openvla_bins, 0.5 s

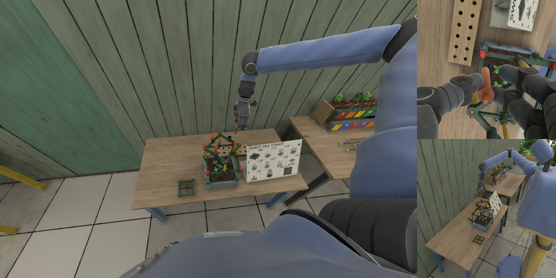R 183 -85 847, 1 64 77, 22 75 -62, 10, tips 0 -15 177, 15 24 178, -15 12 179. Base. Camera 1036, 0 -65 -76

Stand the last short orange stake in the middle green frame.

106 122 87 128 128 128 0 128 128 128 128 128 128 128 128 128 128 128 128
